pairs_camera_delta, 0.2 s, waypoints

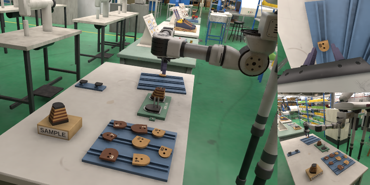R 147 -130 1481, -8 92 39, 6 40 -92, 49. Base. Camera 494, 8 -92 -39

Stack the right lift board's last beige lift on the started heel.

position x=-1 y=+12 z=+5 | base forward=+0 left=+0 turn_left=+0.0
